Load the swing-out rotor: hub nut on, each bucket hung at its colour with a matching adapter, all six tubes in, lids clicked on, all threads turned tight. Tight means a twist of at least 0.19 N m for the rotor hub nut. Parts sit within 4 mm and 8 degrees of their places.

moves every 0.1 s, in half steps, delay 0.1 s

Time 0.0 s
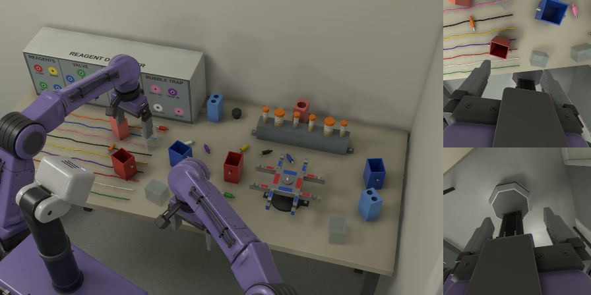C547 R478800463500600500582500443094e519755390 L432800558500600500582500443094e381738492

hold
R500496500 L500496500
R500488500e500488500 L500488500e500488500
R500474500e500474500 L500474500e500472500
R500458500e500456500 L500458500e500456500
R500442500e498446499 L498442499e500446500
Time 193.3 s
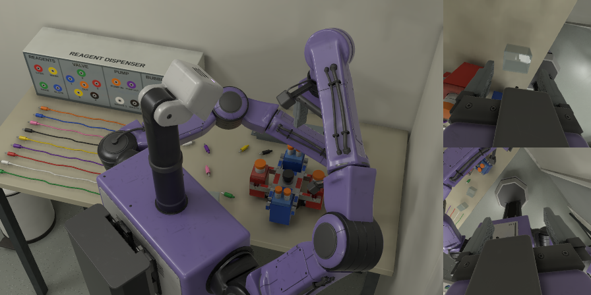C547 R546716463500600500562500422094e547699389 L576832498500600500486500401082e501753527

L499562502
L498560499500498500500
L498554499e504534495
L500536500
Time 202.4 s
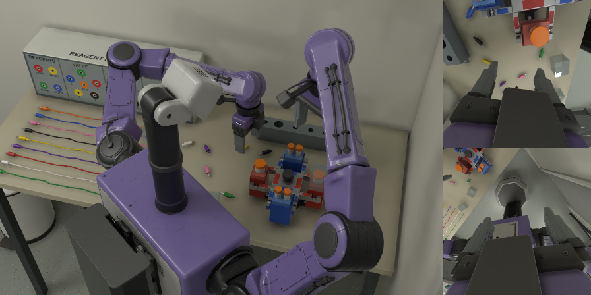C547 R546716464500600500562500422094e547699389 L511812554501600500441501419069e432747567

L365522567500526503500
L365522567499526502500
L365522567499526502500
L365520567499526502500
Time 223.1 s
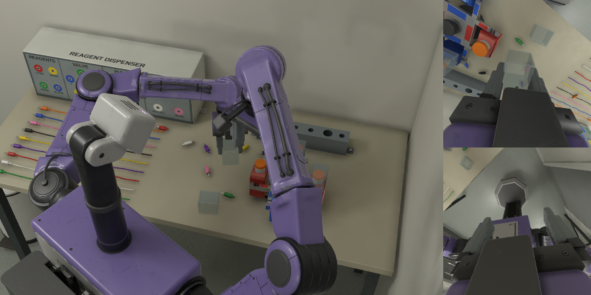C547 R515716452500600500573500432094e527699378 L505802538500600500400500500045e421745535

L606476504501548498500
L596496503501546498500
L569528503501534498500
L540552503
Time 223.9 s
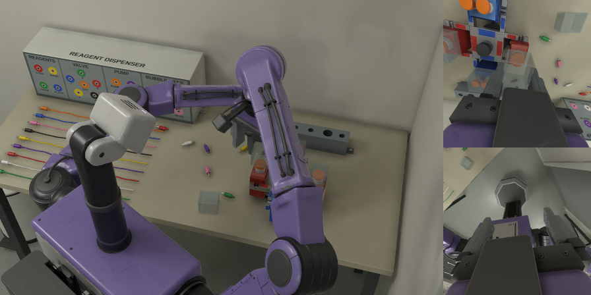C547 R515716452500600500573500432094e527699378 L523808538500600500404500528045e439751528

L500542500
hold
hold
hold
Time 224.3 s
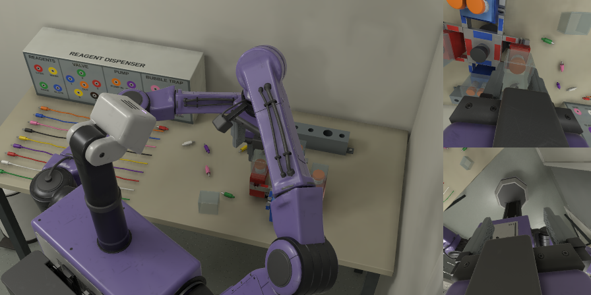C547 R515716452500600500573500432094e527699378 L523815538500600500404500528045e439755529

hold
hold
L497510500
L496522499500502500500
L496530499
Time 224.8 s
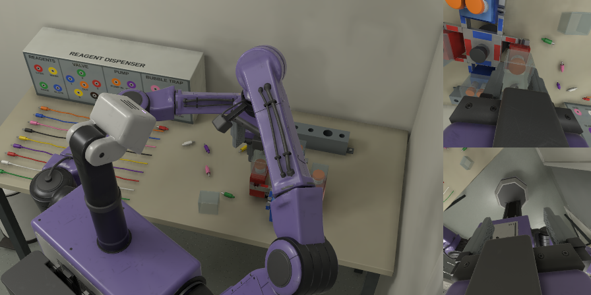C547 R515716452500600500573500432094e527699378 L523815538500600500404500528045e439755529

L497530500
L498522499
L500512500
hold
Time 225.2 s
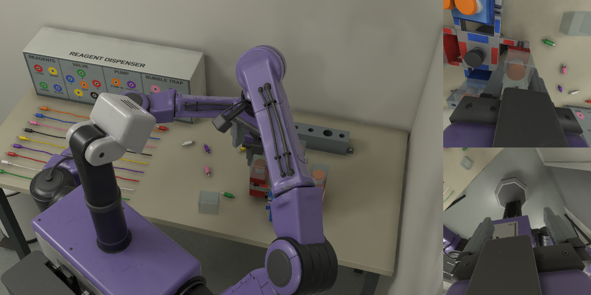C547 R515716452500600500573500432094e527699378 L522820538500600500404500529045e439757529

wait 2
L500508500
L500514500
L500520500
L500524500
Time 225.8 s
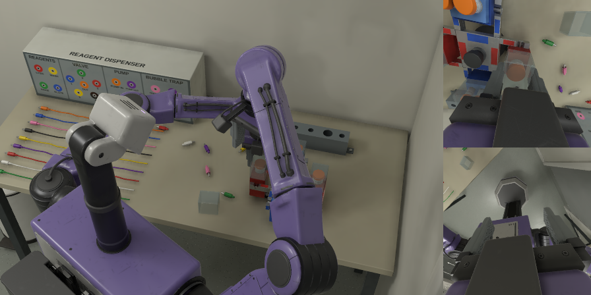C547 R515716451500600500573500432094e527699378 L522820538501600500404500529045e439758529

L500526500
hold
L500526500
L500524500
L500518500
L500510500
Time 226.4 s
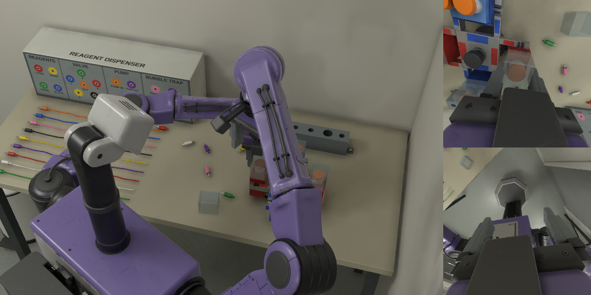C547 R514716451500600500573500432094e528699378 L522820538501600500404501529045e439758529

L500502500
L500496500
L500492500
L499490502
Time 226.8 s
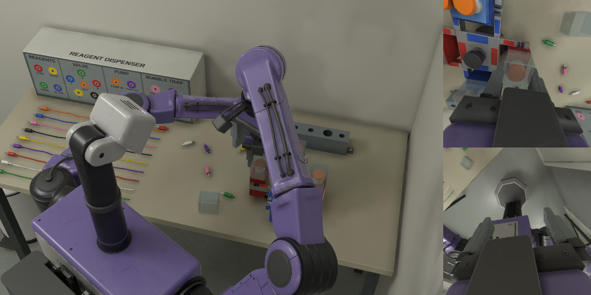C547 R515716452500600500573500432094e527699378 L522820538500600500404500529045e439757529

hold
hold
hold
hold
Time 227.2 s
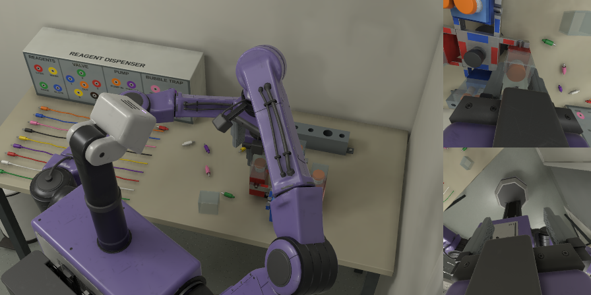C547 R515716452500600500573500432094e527699378 L522820539500600500404500529045e439757529

hold
L500502497
L500506497
hold
L500504500500500500512
hold
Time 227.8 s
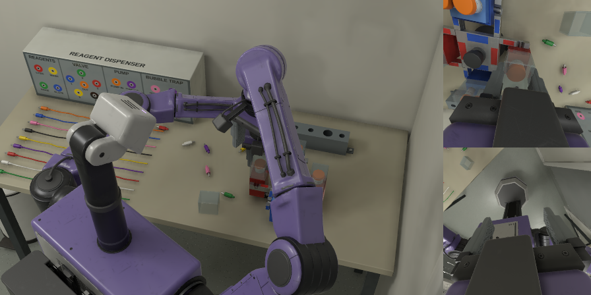C547 R515716452500600500573500432094e527699378 L522820538500600500404500529045e439757529

hold
hold
hold
hold
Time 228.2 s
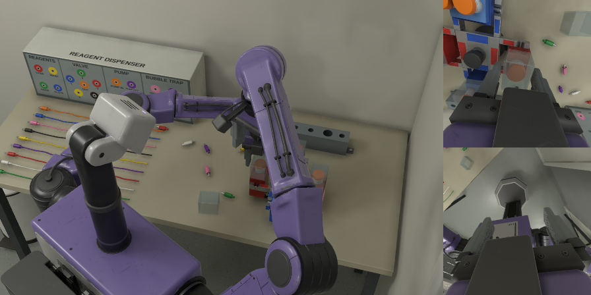C547 R515716452500600500573500432094e527699378 L522820538500600500404500529057e439757529

L497472498e496492502
L486446495500498500500e484478508
L457432484500496500500e452466523
L420438473500492500525e421462537
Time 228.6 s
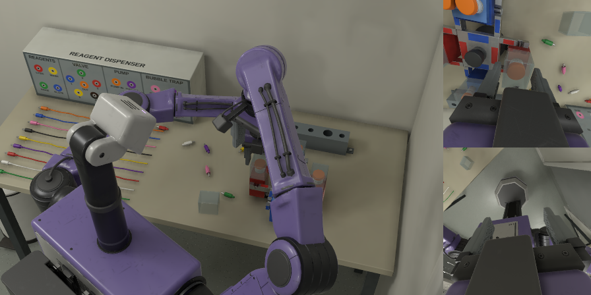C547 R515716452500600500573500432094e527699378 L521816538500600500404500528057e437755530

L388458461500488500500
L369474454499486502500
L360488449499484502500
L360498449499484502500e370482524
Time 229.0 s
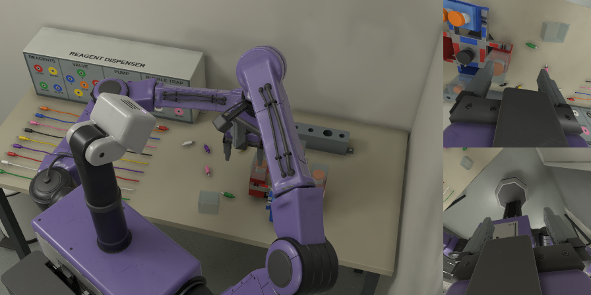C547 R515716452500600500573500432094e528699378 L505809533501600501403501523082e419749537

L377524456499486502500e388504517
L401554464499490502500e415524512
L436586475e450538509
L465606486498496503500e479544507
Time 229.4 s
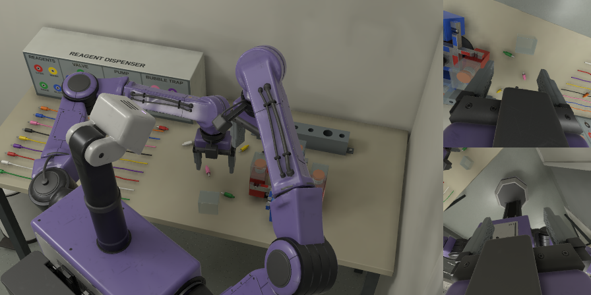C547 R515716451500600500573500432094e527699378 L487813526501600501401501516082e403751539

L486606495e498548506
L496594499
L498564499
hold
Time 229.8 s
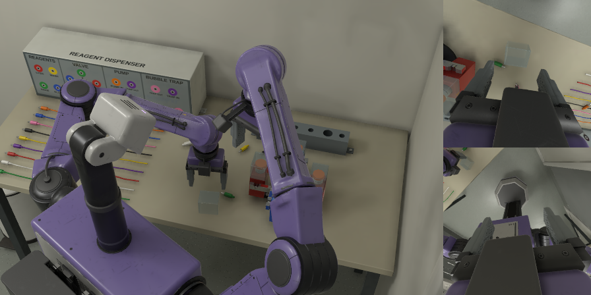C547 R515716452500600500573500432094e528699378 L484827525500600500401500515082e403756540

hold
hold
hold
hold
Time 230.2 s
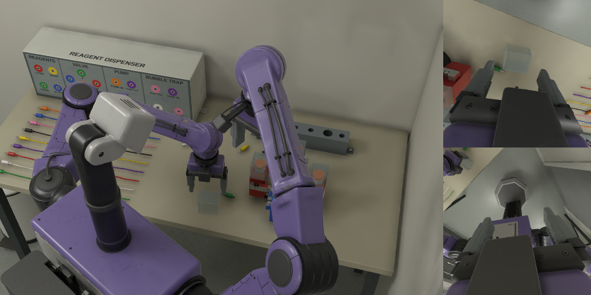C547 R515716452500600500573500432094e528699378 L484832525500600500401500515082e404758540

hold
L500518500
L501536498500498500500
L501554498
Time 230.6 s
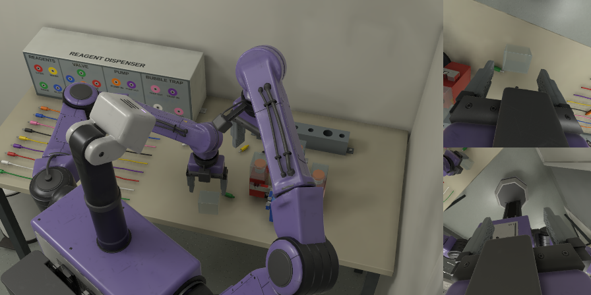C547 R515716452500600500573500432094e528699378 L484833525500600500401500515082e404758540

L501560498
L500560500501498498500
L500552500e506528499
L500538500
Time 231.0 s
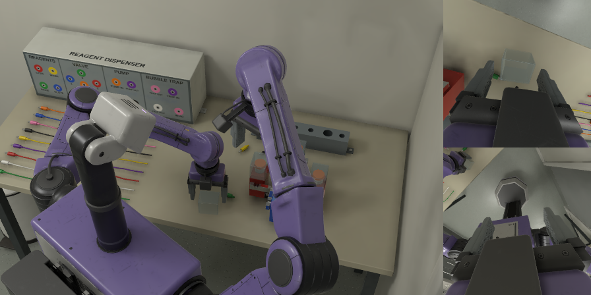C547 R515716452500600500573500432094e528699378 L485842525500600500401500513082e406762540

hold
hold
hold
hold
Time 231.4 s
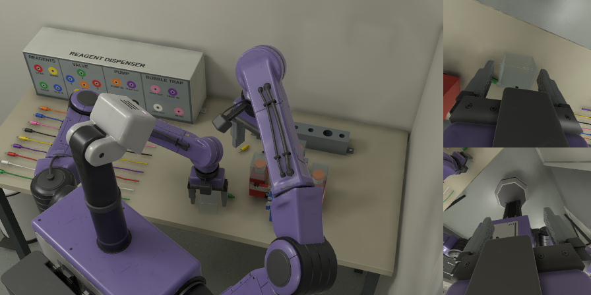C547 R515716452500600500573500432094e527699378 L485845525500600500401500513082e406764540

L500500500500500500465
hold
hold
hold
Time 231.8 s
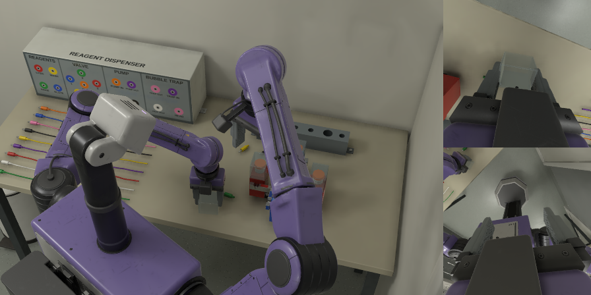C547 R515716452500600500573500432094e527699378 L485845525500600500401500513057e406764540

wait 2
L500470500
L500438500
L500400500e484456501
L498378499e483450499
L500364497
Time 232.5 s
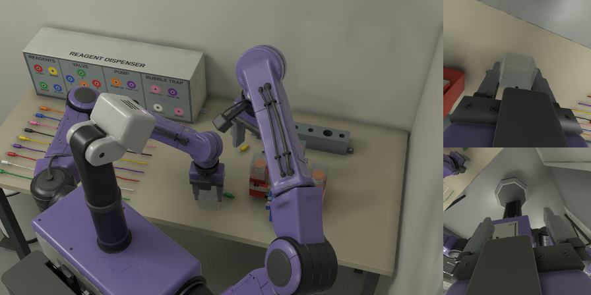C547 R515716452500600500573500432094e527699378 L485836525501600500401500513057e404759540

L501358498
L510358497
L523364493499502502500e519438489
L561394484499506502500
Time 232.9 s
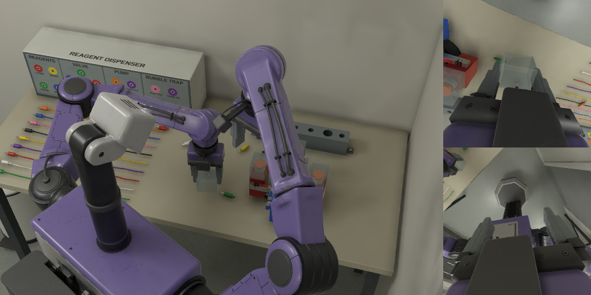C547 R515716452500600500573500432094e528699378 L485814525501600501401501513057e403749539

L598428475499508502500
L627460467500510500500
L642478463500512500500e639494464
L649486461501512498500
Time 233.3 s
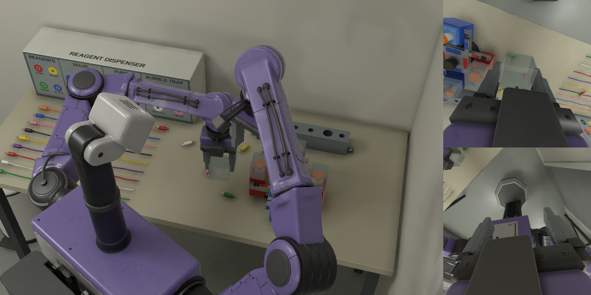C547 R514716452500600500573500432094e527699378 L496803522499600500401499516057e414744537

L650490459500512497500
L650492459500512497500
L646496461500512497500
L621514467501510498500e614530421
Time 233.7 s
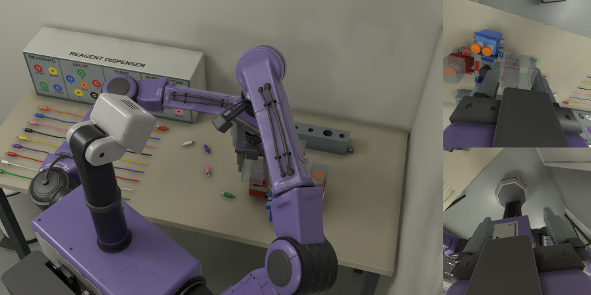C547 R515716452500600500573500432094e527699378 L519801517499600500403499523057e437744528

L590534476502508497500
L554550486
L525560494
L508562499
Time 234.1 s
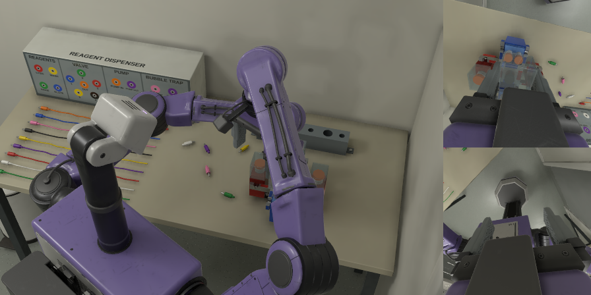C547 R515716451500600500573500432094e527699378 L536804512499600500404499527057e452749518

L502558501
L500542500500500500500
hold
hold
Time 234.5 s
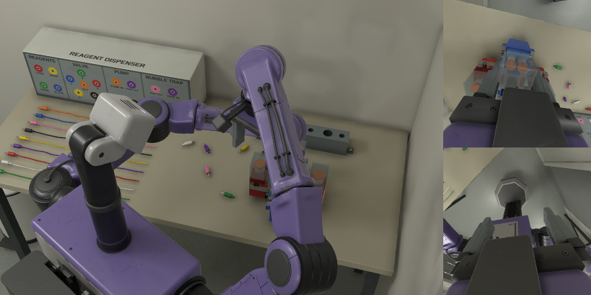C547 R515716452500600500573500432094e527699378 L537813512500600500404500528057e453753517

hold
hold
L500512500
L500524500
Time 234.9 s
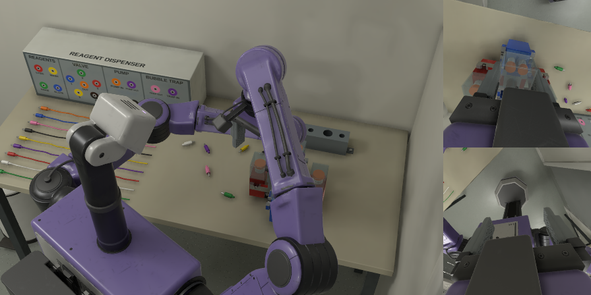C547 R515716452500600500573500432094e527699378 L537815512500600500404500528057e453753518

L500532500
L500532500
L500524500e502518501
hold
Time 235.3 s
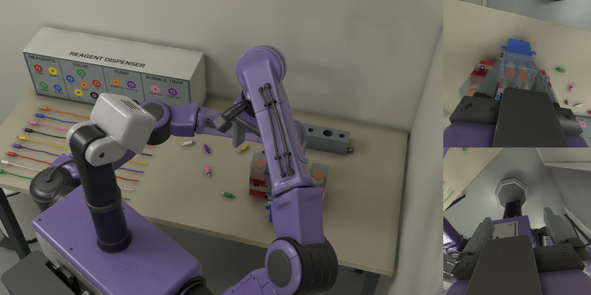C547 R515716452500600500573500432094e527699378 L537818512500600501404500527057e453755518

hold
hold
hold
L500504497
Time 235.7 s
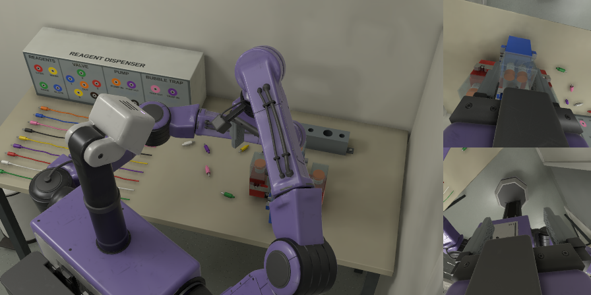C547 R514716451500600500573500432094e527699378 L537818512501600502404500527057e453756518

L500492497
L500482497
L500474497
L498474499
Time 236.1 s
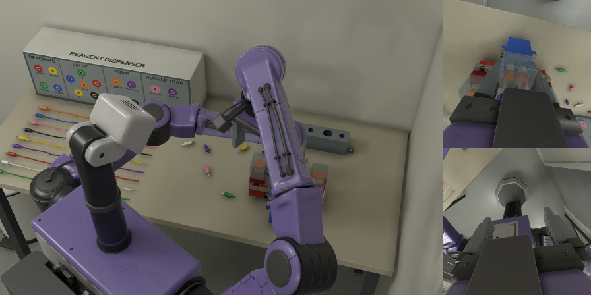C547 R515716452500600500573500432094e527699378 L537818512500600500404500528057e453755518

hold
hold
hold
hold
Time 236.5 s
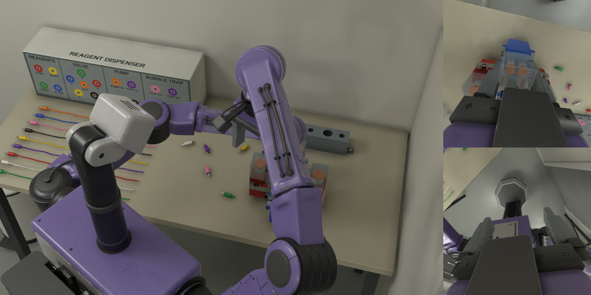C547 R515716451500600500573500432094e527699378 L537815512500600500404500528057e453754518

hold
L500500500
hold
L500506500
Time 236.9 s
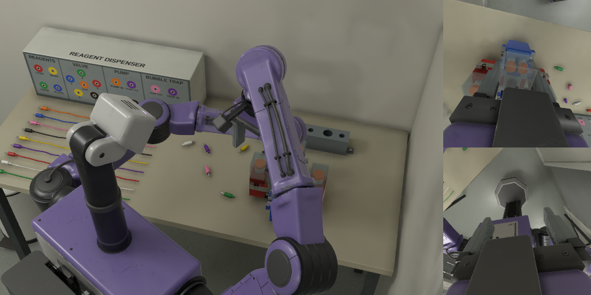C547 R515716452500600500573500432094e527699378 L537815512500600500404500528057e453754518

L500516500500502500500
L502526501
L502530501
L500528500
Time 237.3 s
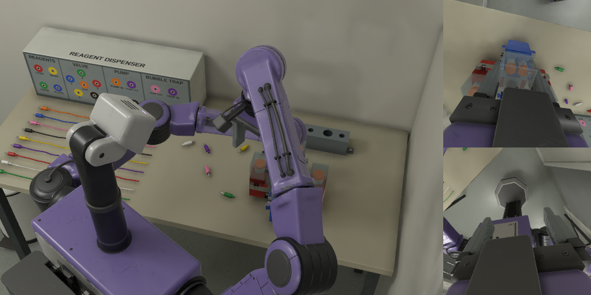C547 R515716452500600500573500432094e527699378 L537817512500600500404500528057e453755517

L500518500
hold
hold
hold
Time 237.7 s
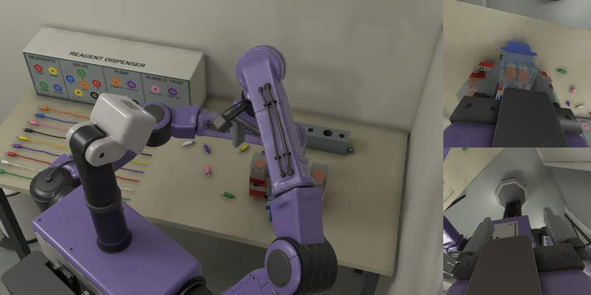C547 R515716452500600500573500432094e527699378 L537820512500600500404500528057e453756517

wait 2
L500508500
L500514500
L500520500
L500524500
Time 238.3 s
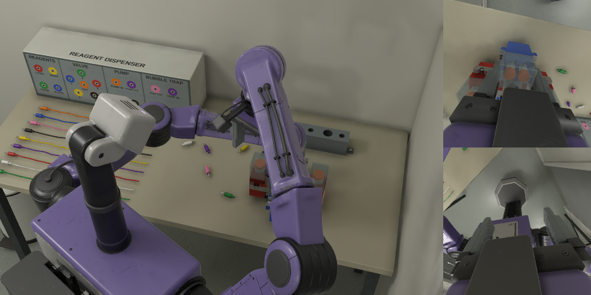C547 R514716451500600500573500432094e527699378 L537820512501600500404500528057e453756517

L500526500
L500528500
hold
hold
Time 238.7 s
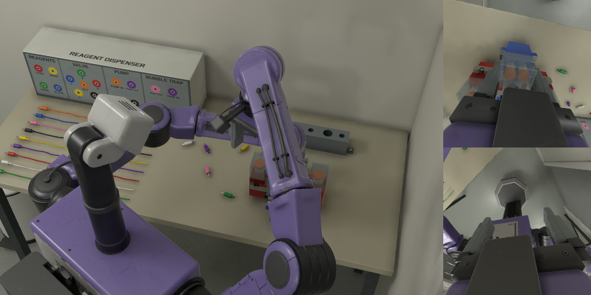C547 R514716451500600500573500432094e527699378 L537820512501600501404501528057e454756517

L500520503e502516501
L500510500
L500502500
L500496500
